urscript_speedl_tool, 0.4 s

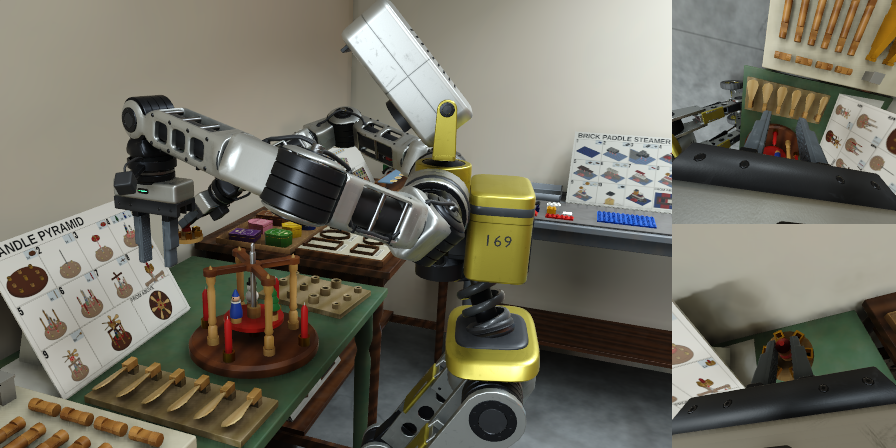R -358 459 1511, -71 64 30, 39 0 92, 19. L -263 333 912, 0 100 0, -92 0 38, 36. Base. Camera 642, 1 29 96, 100 -2 0

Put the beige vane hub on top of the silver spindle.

speedl(in_tool([-0.060, -0.120, -0.191, 0.17, -0.01, -0.13]), a=5) # right
rq_move(255) # right
speedl(in_tool([0.000, 0.000, 0.000, 0.00, 0.00, 0.00]), a=5) # left
rq_move(172) # left
set_base([0.000, 0.000, 0.000])
